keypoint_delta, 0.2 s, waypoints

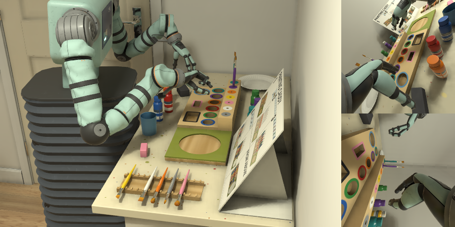R 111 635 1494, 79 60 -9, 39 -38 84, 10, tips 12 23 105, 13 56 106, 6 37 62. L 27 661 1760, 0 100 0, -74 0 68, 80, tips 12 7 104, 18 -85 105, 3 -85 105. Base. Camera 780, -2 44 90, 100 3 0

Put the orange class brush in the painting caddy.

R490491455484517505486518493t500500500i500500500m500500500 L500500500503500497497500503t500500500i500500500m500500500 B500500500
